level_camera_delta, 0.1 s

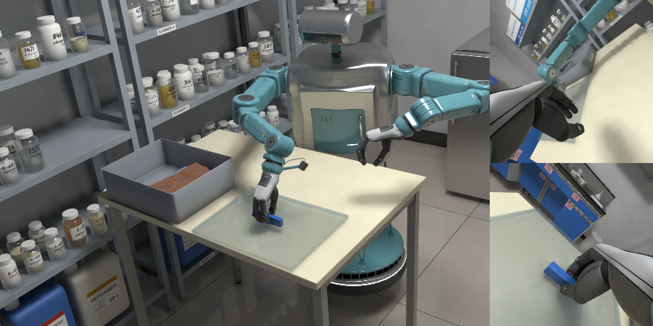R -35 918 1483, 0 100 1, -64 1 -77, 10, tips 15 33 123, 21 58 125, 3 59 125. L 293 811 1580, -30 95 3, 95 31 -9, 22, tips 15 -28 125, 21 -65 125, 4 -66 125. Base. Camera 953, -5 44 90, 99 12 0

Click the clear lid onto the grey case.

R500488500500500500490t502525490i499483493m501492496 L500500500500500500499t500500500i500500500m500500500
